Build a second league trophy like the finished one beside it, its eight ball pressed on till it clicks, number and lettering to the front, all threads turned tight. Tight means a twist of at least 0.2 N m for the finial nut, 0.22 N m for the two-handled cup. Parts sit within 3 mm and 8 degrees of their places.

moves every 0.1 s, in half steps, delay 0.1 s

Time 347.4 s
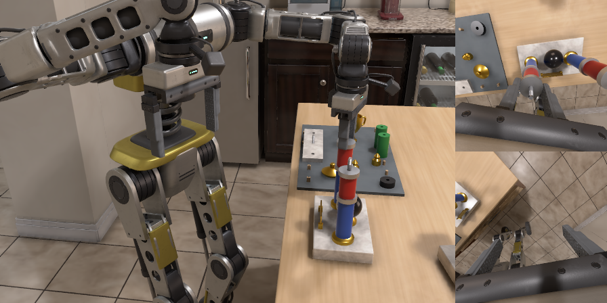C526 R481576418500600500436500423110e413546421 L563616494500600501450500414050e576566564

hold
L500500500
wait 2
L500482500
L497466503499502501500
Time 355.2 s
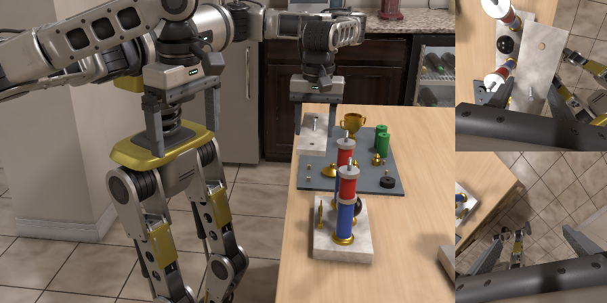C526 R481576418500600500436500423110e413546421 L545606487500600498402500521059e573561552

L527480432494494500500
L517488461
L507494487
L503498500
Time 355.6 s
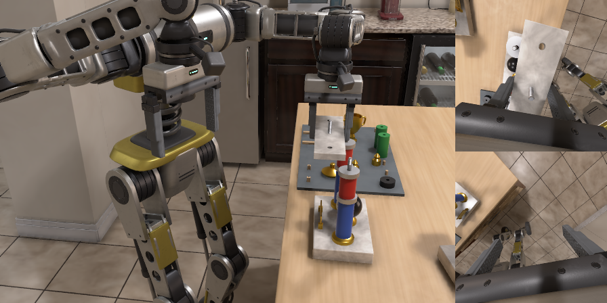C526 R481576418500600500436500423110e413546421 L549603475499600496402500518059e570560546

hold
L506498503
L521500506
L540500510
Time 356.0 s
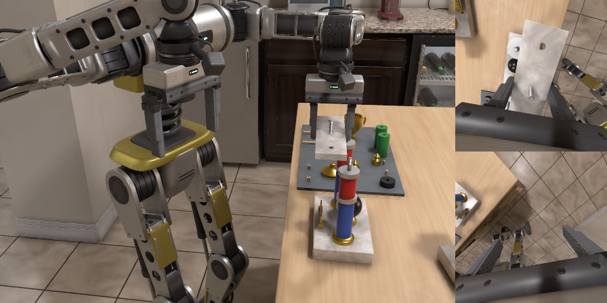C526 R481576418500600500436500423110e413546421 L550603475499600495402500518059e571560547

L543502509
L536504508
L524506503
L514508502
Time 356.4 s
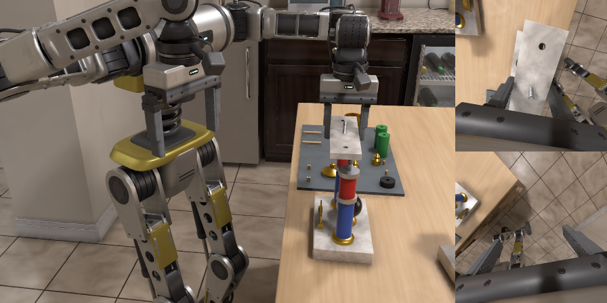C526 R481576418500600500436500423110e413546421 L559604477499600495402500518059e572561550

L507508501
L504510501
L501512501
L501512501
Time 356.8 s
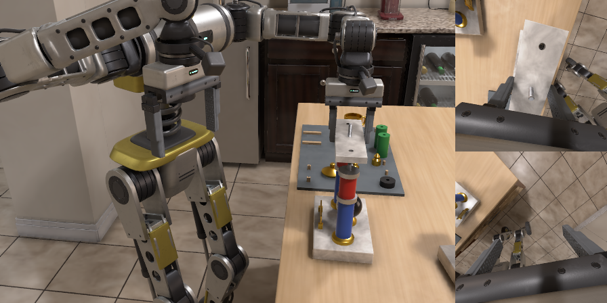C526 R481576418500600500436500423110e413546421 L560606477499600495402500518059e572562550

hold
hold
L499506501
hold
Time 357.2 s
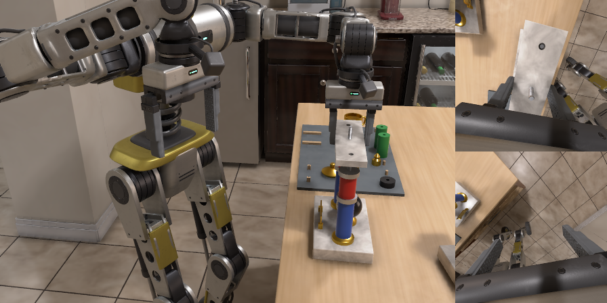C526 R481576418500600500436500423110e413546421 L560607477500600496402500518059e572562550

L499502501
L487484499
L474466495
L450468489
L437484489
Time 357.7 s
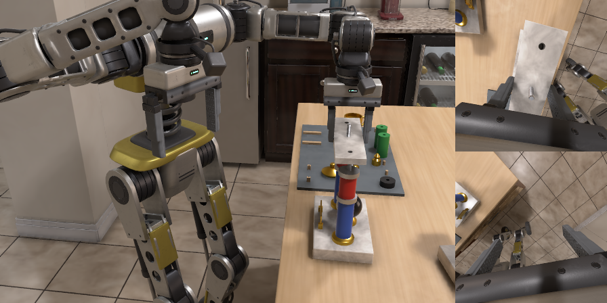C526 R481576418500600500436500423110e413546421 L557603477499600495402500518059e571560548

L457494491
L486496498
hold
hold
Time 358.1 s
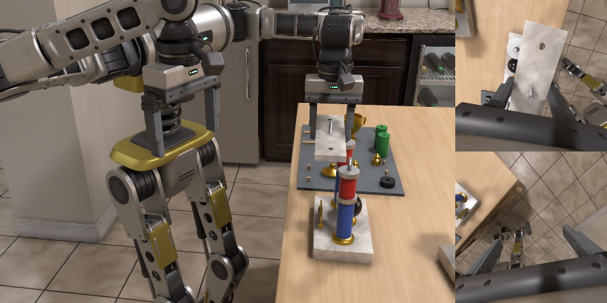C526 R481576418500600500436500423110e413546421 L550603475499600495402500518059e570560546

L521502503
L540508507500498500500
L543512509
L533510508
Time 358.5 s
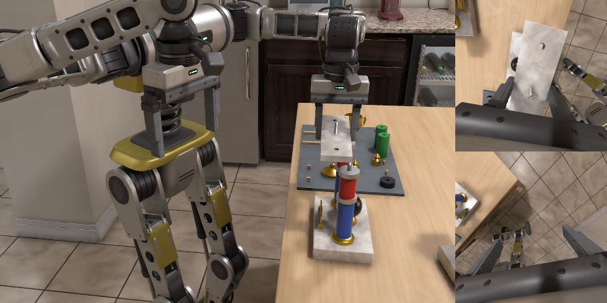C526 R481576418500600500436500423110e413546421 L555604476499600495402500517059e571561549

L523510505
L513510504
L507512504
L506516503504498498500
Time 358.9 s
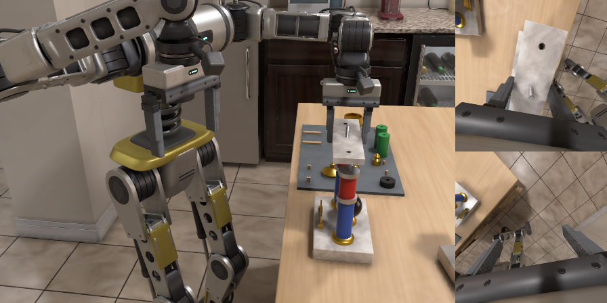C526 R481576418500600500436500423110e413546421 L559606477499600493402500518059e572562551

L506520503
L506524503
L506526503
hold
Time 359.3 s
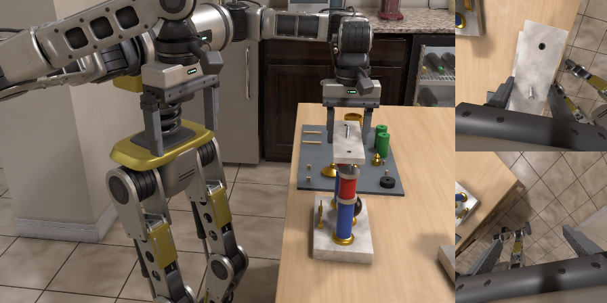C526 R480576418500600500436500423110e413546421 L559606477500600494402501518059e572562551

hold
L499498501
L487476499
L459470492503500500500
L436478487
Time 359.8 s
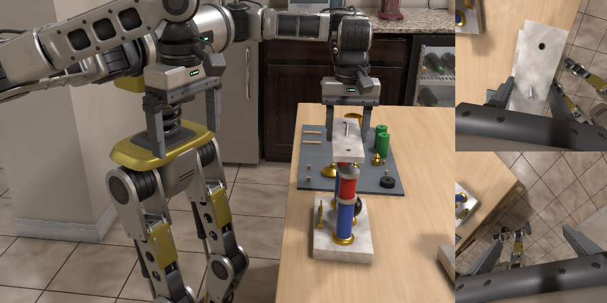C526 R481576418500600500436500423110e413546421 L556603476499600496401500517059e571560548

L451492491
hold
hold
hold
